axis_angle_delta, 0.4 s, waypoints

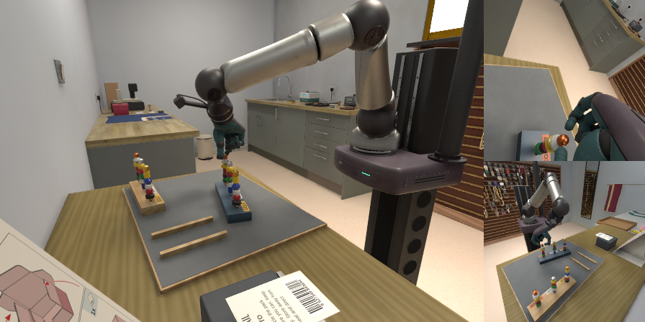R 547 -42 120, 0 1 -100, -53 -85 0, 14, tips 18 26 106, 17 67 108, 6 44 69, -10 41 61, -22 40 55. Base. Camera 704 667 334, -27 -92 -30, -96 29 -2

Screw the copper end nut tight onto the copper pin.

position: 0.1 -0.2 0.1; rotation: 0.00 0.00 1.00 55.3; gripper: 1.2; thumb: 0.0 0.1 0.0; index: 0.0 0.0 0.0; middle: 0.0 -0.1 0.5; ring: 0.0 0.0 0.3; little: 0.1 -0.1 0.3
base: 0.0 0.0 0.0
